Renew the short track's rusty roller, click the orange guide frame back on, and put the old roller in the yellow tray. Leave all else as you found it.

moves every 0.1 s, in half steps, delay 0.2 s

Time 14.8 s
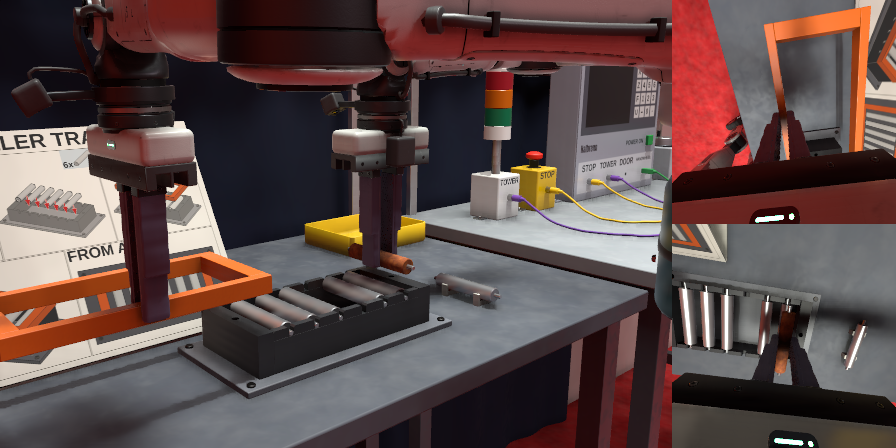C512 R519562467499600500577501564020e579491514 L456556399500600500436500577012e497491336

R579526551
R554548534e549514531
R529562517
R513562505
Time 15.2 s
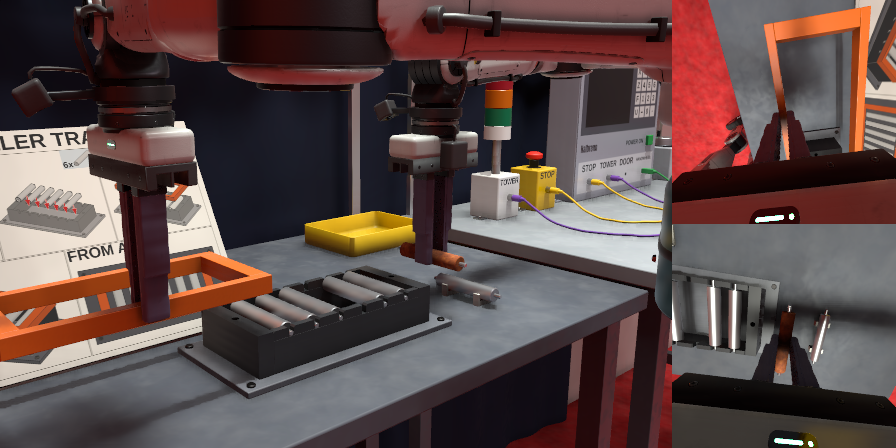C512 R536570478500600500577500564020e594493525 L457556399500600500436500577012e497491336

R503554502
R500542500
R500532500500500500511
R500518500
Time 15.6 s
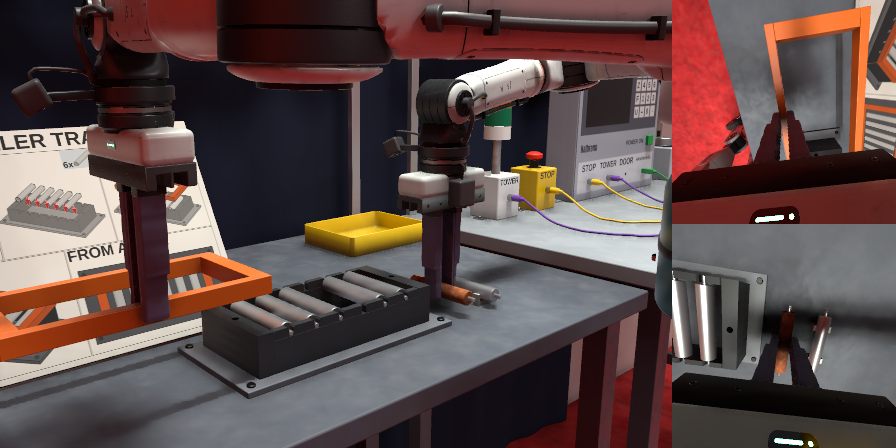C512 R537580479500600500577500564020e594498525 L456556399500600500436500577012e497491336

hold
R500500500
hold
hold
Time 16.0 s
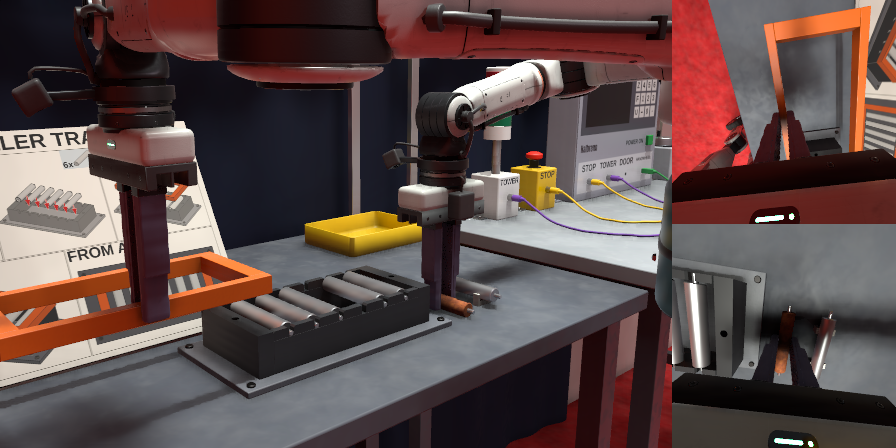C512 R537582479500600500577500564031e594499525 L457556399500600500436500577012e497491336

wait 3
R500480500
R502458501500500500503
R511446509
R522446518
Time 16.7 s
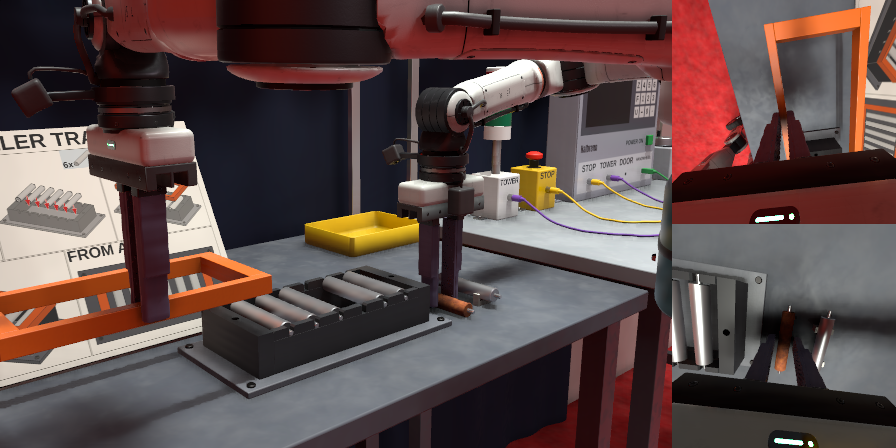C512 R537578479500600500577500564031e594497525 L456556399500600500436500577012e497491336

R536468529
R546492537
R542502534
R533504527
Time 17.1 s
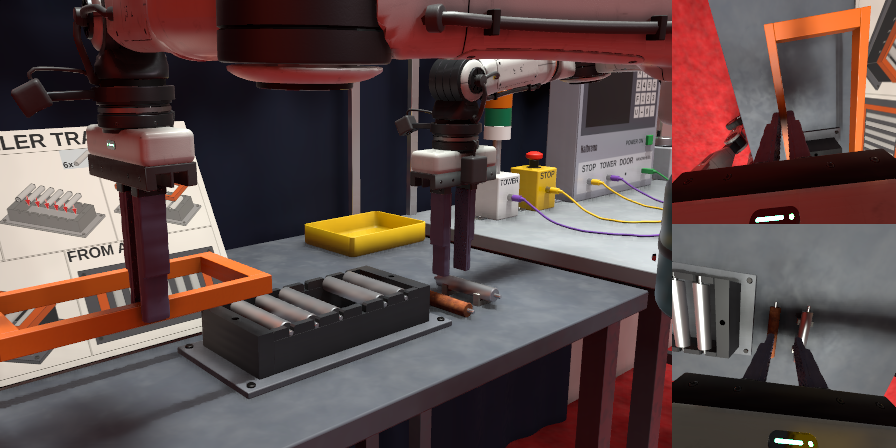C512 R544571485500600500577500564034e604494530 L457556399500600500436500577012e497491336

R518504513
hold
R502500501
hold
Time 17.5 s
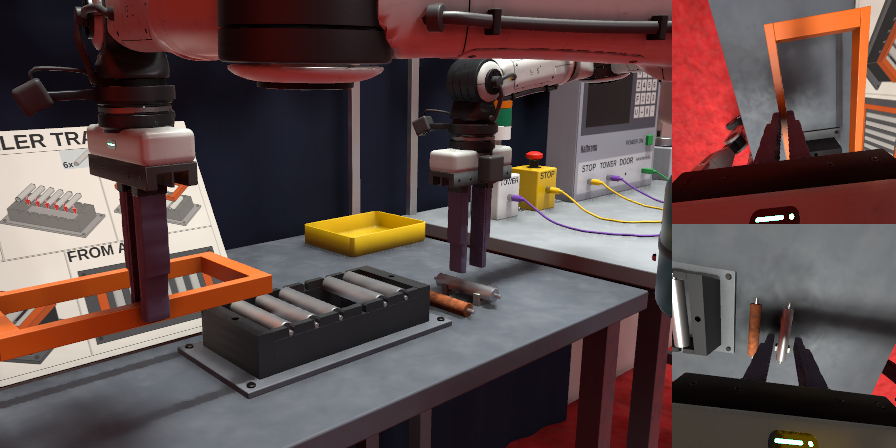C512 R548571488500600500577500564034e609494532 L456556399500600500436500577012e497491336

R500502500
R499520502
R499540502
R499542502
R499534502
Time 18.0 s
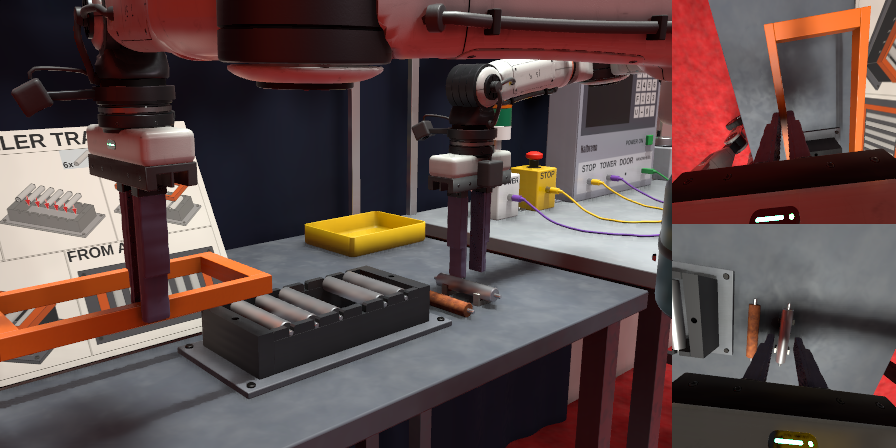C512 R548577488500600500577500564034e609496531 L456556399500600500436500577012e497491336

R500518500
hold
R500500500
R500500500500500500466
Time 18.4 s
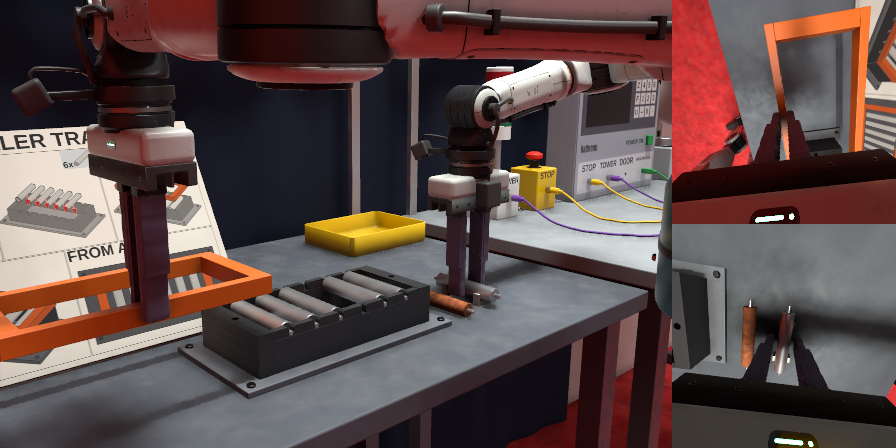C512 R548580489500600500577500564034e608498531 L457556399500600500436500577012e497491336

hold
hold
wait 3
R500496500
R500476500e503484502
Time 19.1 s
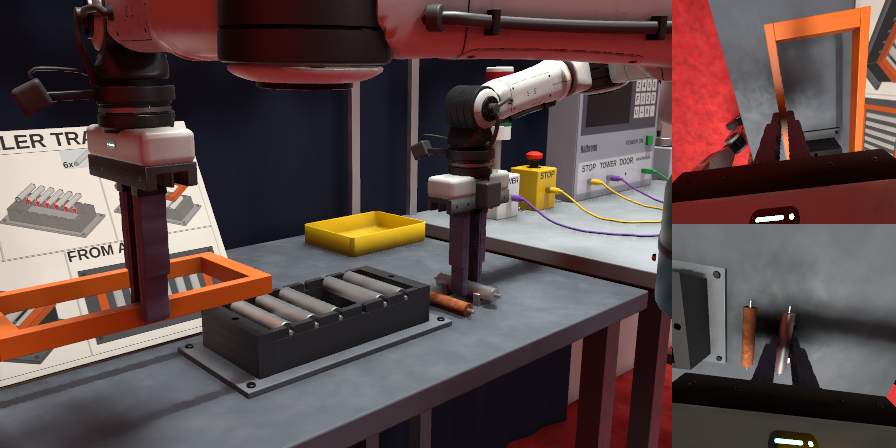C512 R548580489500600500577500564020e608498531 L456556399500600500436500577012e497491336

R500452500e502470504 Le499504497
R493430496
R484418488 L500500500502500501500
R456432469
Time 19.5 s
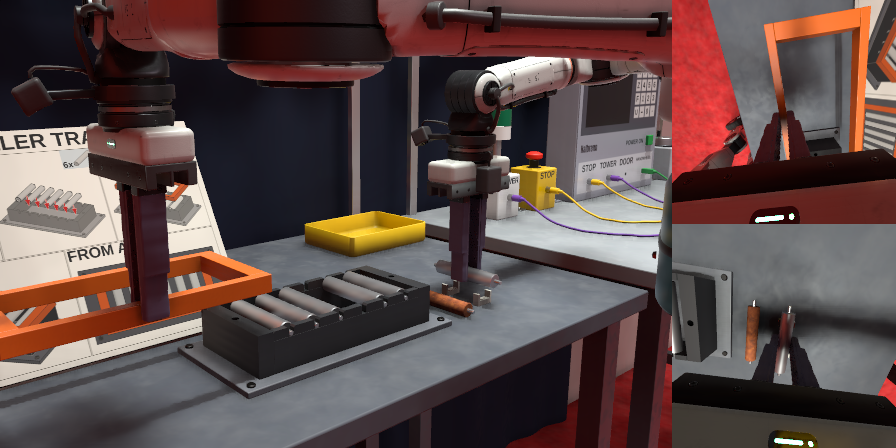C512 R548571488500600500577500564020e608493532 L457556399500600500436501577012e497492336

R432462450 L501498498
R416486441
R411498438 L500498500
R412502436
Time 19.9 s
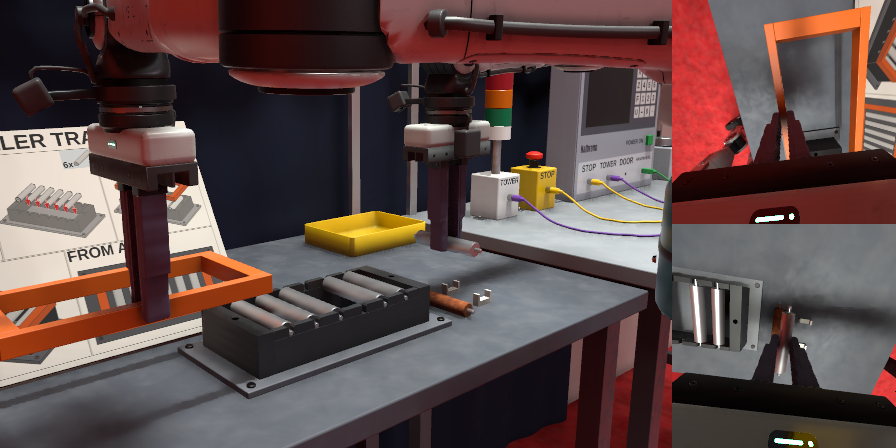C512 R532561477501600500577499564020e593489524 L456556399500600500436500577012e497491336

R411502438
R411502438
R415504440
R422506447
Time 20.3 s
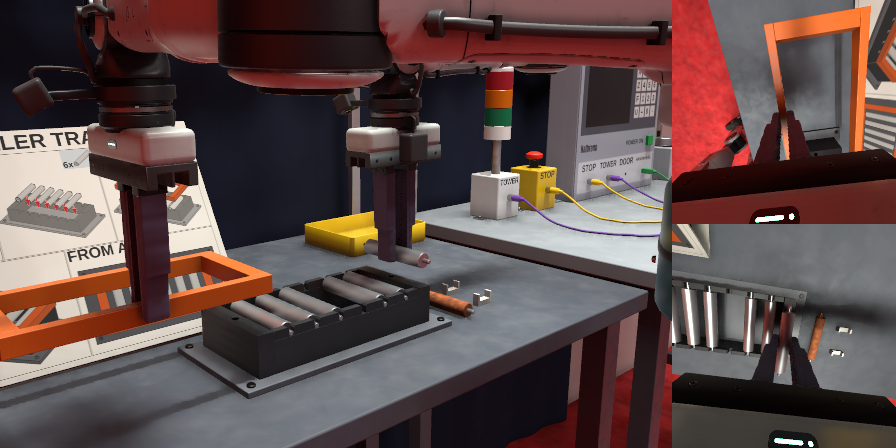C512 R515562465502600500577499564020e575490509 L457556399500600500436500577012e497491336

R433506456
R449512468
R467518478
R483514490
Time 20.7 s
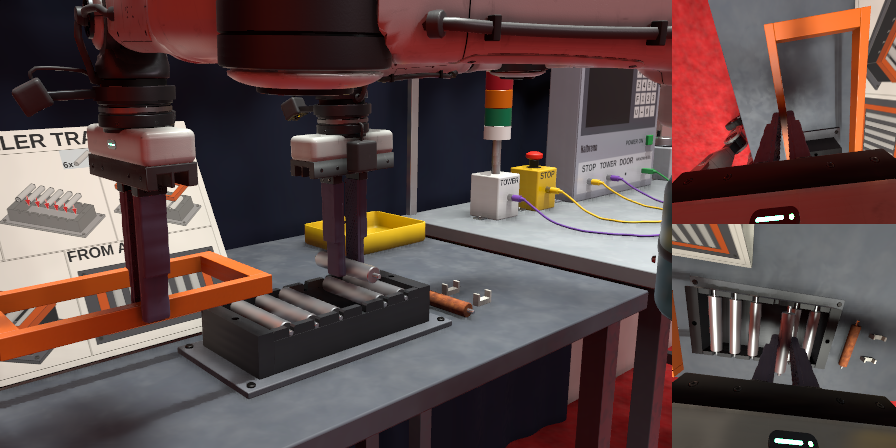C512 R501563455501600500577499564020e564492494 L457556399500600500436500577012e497491336

hold
hold
hold
hold
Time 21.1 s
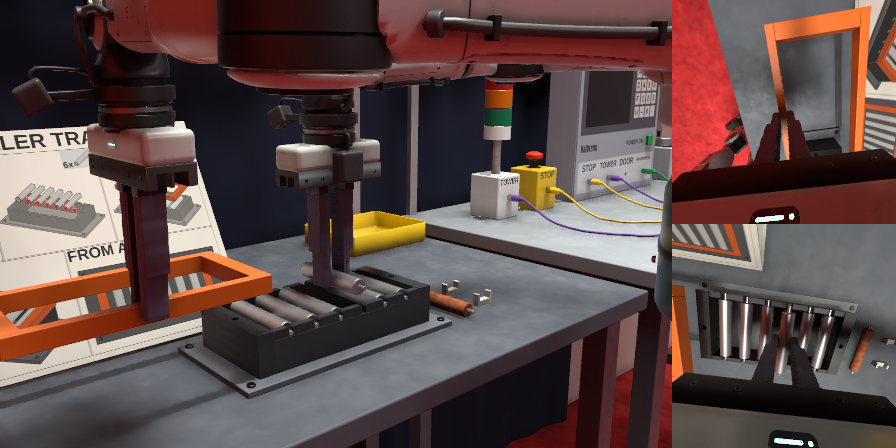C512 R499565453500600500577500564020e563493492 L457556399500600500436500577012e497491336

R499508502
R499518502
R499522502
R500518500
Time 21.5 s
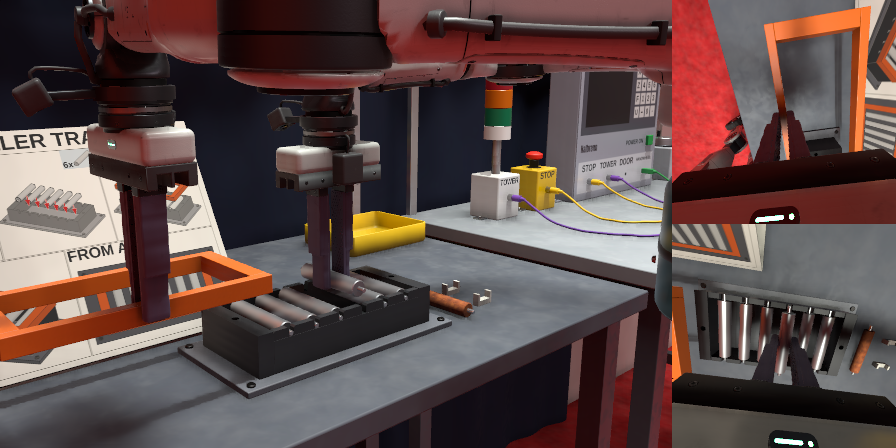C512 R498567454500600500577500564020e563494491 L457556399500600500436500577012e497491336

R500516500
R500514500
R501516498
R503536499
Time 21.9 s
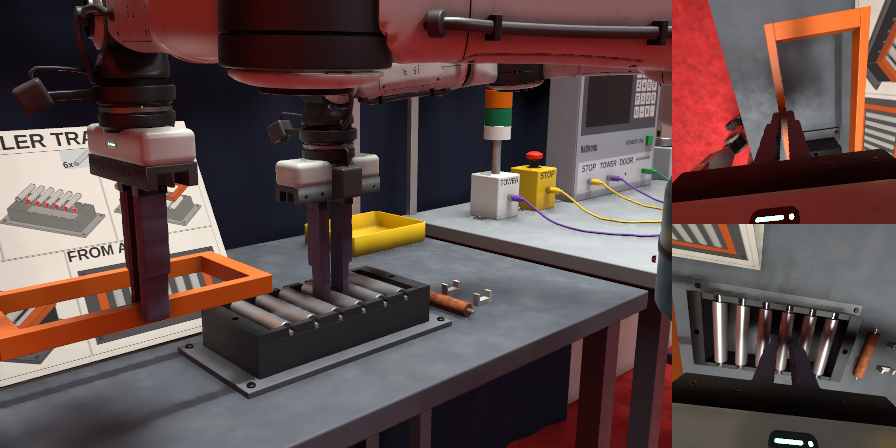C512 R498568454500600500577500564000e563495491 L457555399500600500436500577012e497491336

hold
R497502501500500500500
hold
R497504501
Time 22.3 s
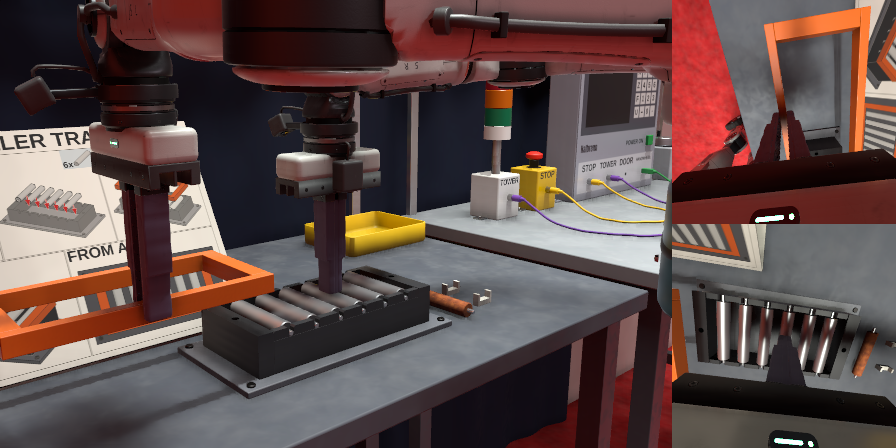C512 R498568454500600500577500564000e563495491 L457556399500600500436500577012e497492336

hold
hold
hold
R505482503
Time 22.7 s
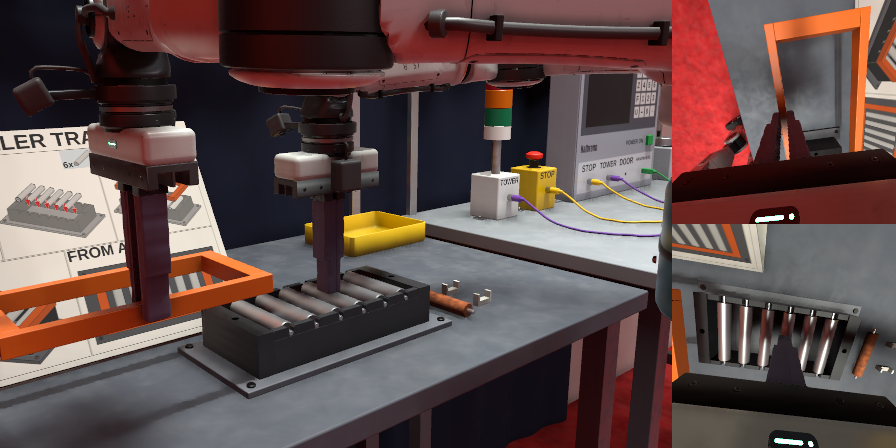C512 R498568454499600500577500564000e563495491 L457556399500600500436500577012e497491336

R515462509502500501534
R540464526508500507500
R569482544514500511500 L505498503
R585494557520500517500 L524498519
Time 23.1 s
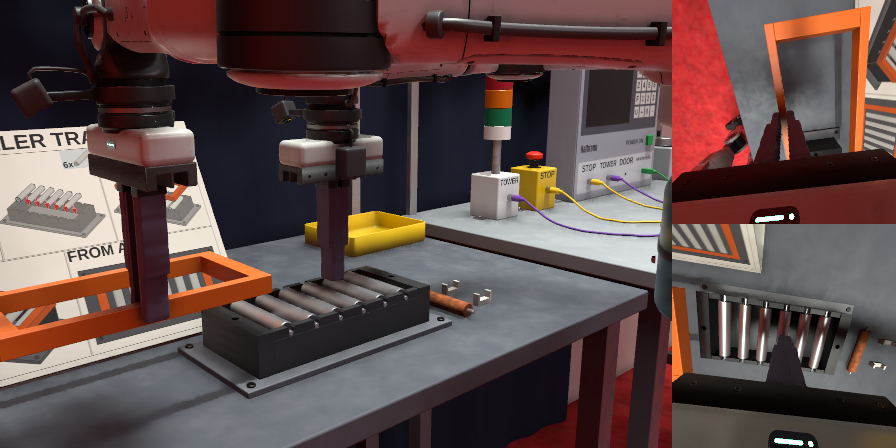C512 R502562456497600503577500564001e566491497 L456556399500600500436500577012e497491336

R590500560525500520500 L545500538
R593500560527502521500 L563502554
R591502559527502521500 L576502564
R583514556526500518500 L585502569e493496540
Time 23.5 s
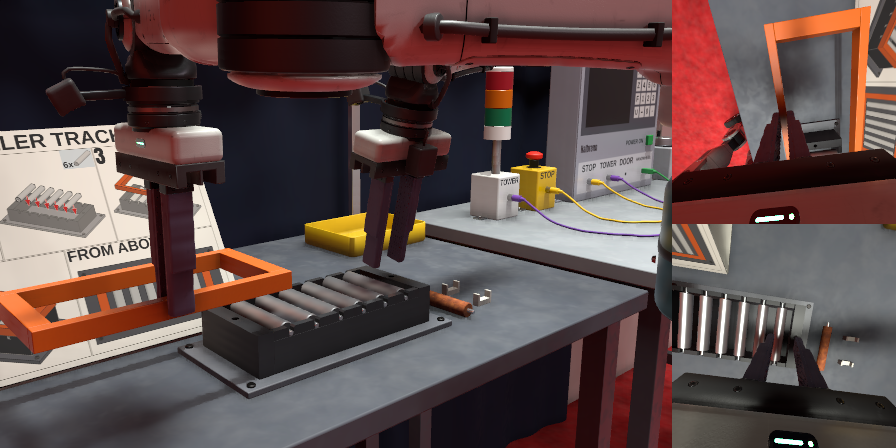C512 R521562469482596520577501564034e579486513 L465556407500600500436500577012e497492338

R571526549525500517500 L586502570
R545540534521502515500 L584504571
R520544517517502510500 L584504571
R506528506509500505500 L578504565
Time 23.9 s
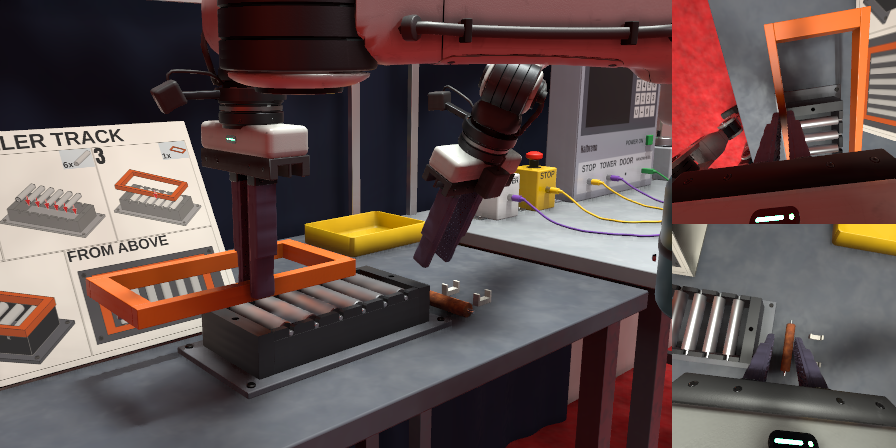C512 R535567479469588537577501564034e586487520 L484557422499600500436500577012e495492348

R502510501 L572502559e500500556
L563504551e503498550
L549508543e504500544
L532518528
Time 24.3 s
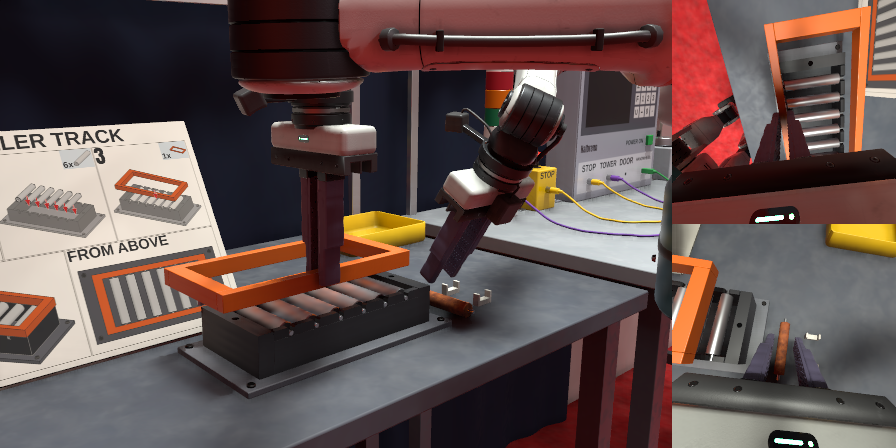C512 R536571480467585540577500564034e585489519 L500558435500600500436500577012e495492360

L519522516
L508514507
hold
L500498500
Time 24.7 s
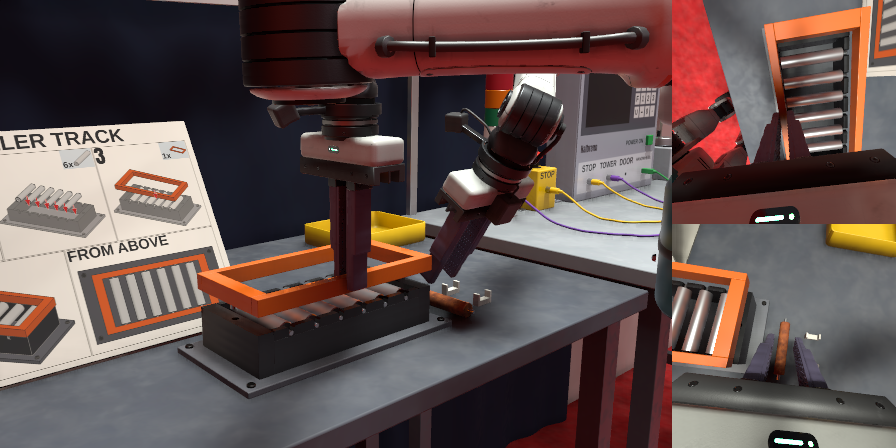C512 R536571480467585540577500564034e585489519 L505562439500600500436500577012e496494365

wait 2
L500502500
L500506500
L500508500
L500508500
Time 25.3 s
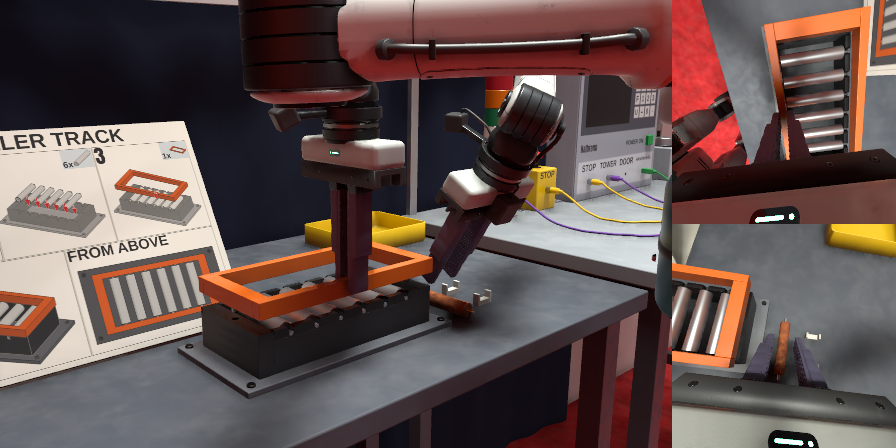C512 R536571480467585540577500564034e585489519 L505564439500600500436500577012e496495364

L500508500
L500506500
L500506500
L500506500
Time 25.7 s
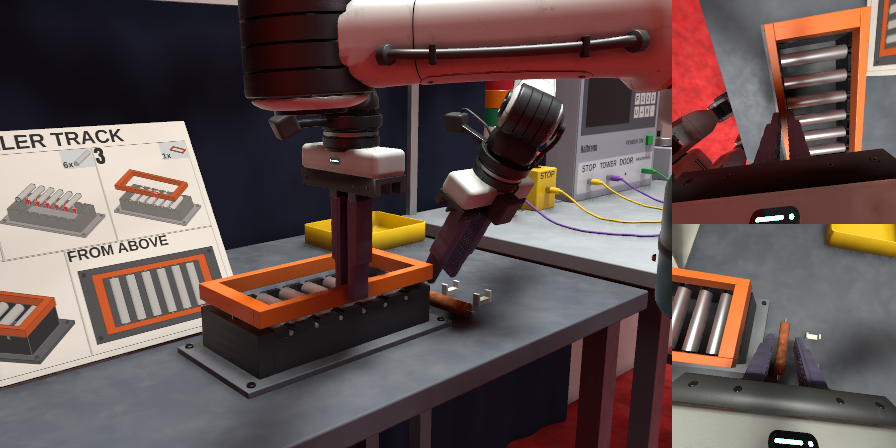C512 R536571480467585540577500564034e585489519 L505565439500600500436500577012e496496364

hold
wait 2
L502500501500500500518
hold
hold
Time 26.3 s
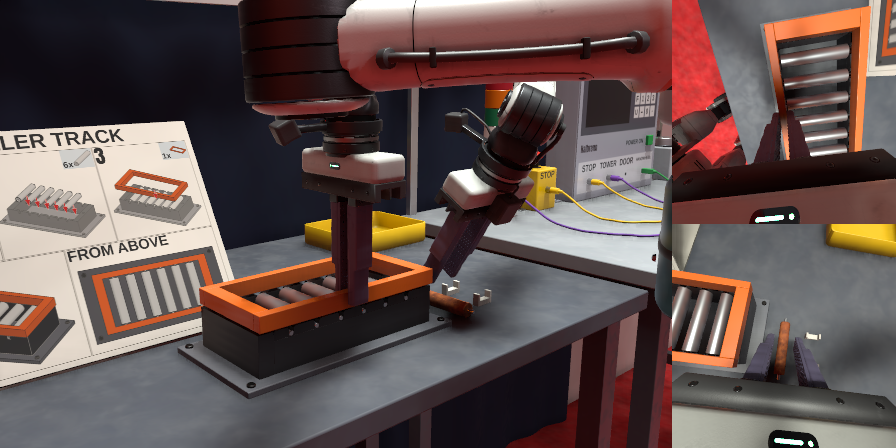C512 R536571480467585540577500564034e585489519 L505566439500600500436500577012e496496365

hold
L497488501500500500540
L496464502500500500540
L485458517500500500540
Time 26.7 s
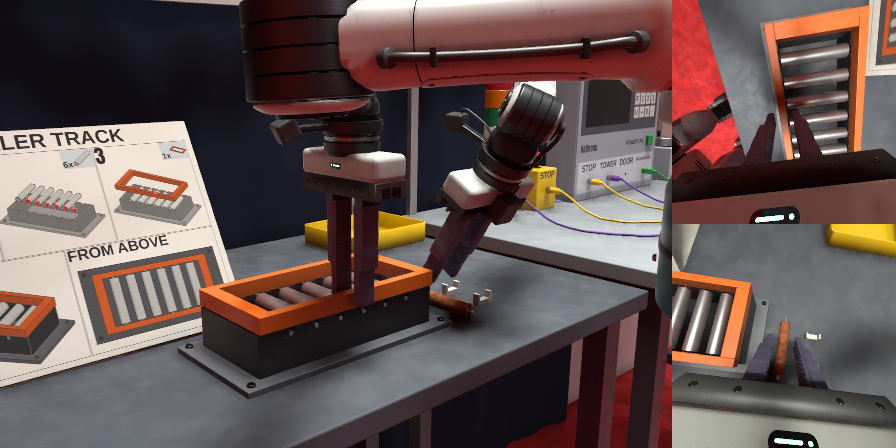C512 R536571480467585540577500564034e585489519 L505566439500600500436500577040e496496365

L467476541500500500534
L458496552
L462504547
L474504531502500501525
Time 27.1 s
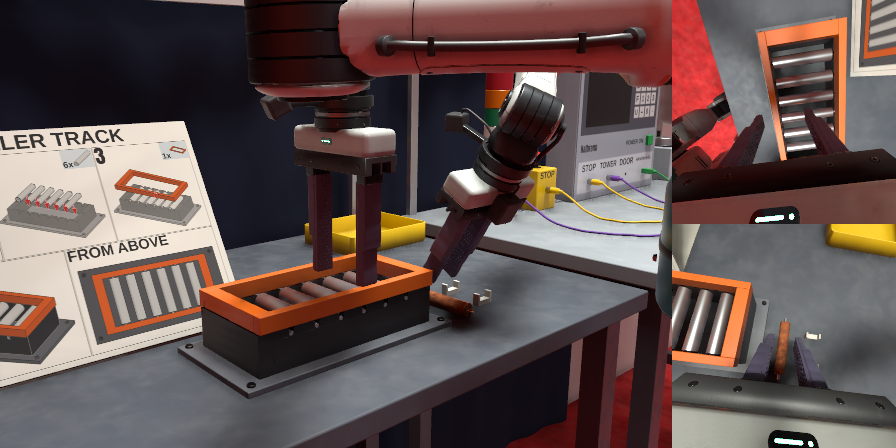C512 R536571480467585540577500564034e585489519 L500560445501600500436500577073e497494371

L487502513
L496506502
L500514500
L500520500e500504500
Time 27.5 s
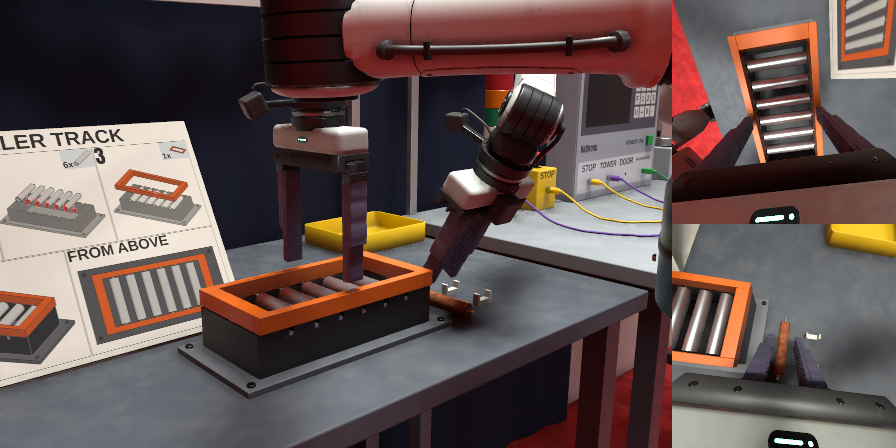C512 R536571480467585540577500564034e585489519 L495560451500600501436500577109e498494375

L500518500e500498504
L500516500e500502500
L500518500e500512500
L500522500e500514500
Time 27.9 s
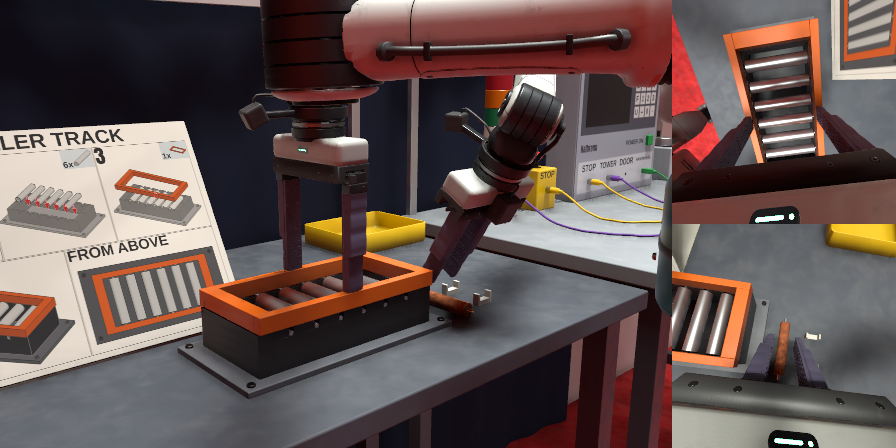C512 R536571480467585540577500564034e585489519 L495563451500600500436500577109e498494376

L500526500500500500500e500510500
L500528500e500512500
R499500502
hold
